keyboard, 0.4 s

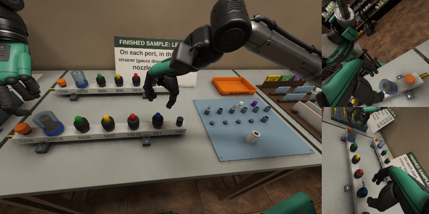R 11 231 269, 0 100 -1, -81 1 59, 42, tips 15 18 124, 24 75 125, 7 75 125, -10 40 66, -21 39 59. L -331 231 241, 0 100 0, -21 0 98, 51, tips 15 -14 124, 24 -80 125, 6 -80 125, -10 -40 66, -22 -39 60. Base. Head -19 36. Camera 407, 3 69 72, 100 -5 0

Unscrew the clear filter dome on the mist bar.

L> f27 w1 e3
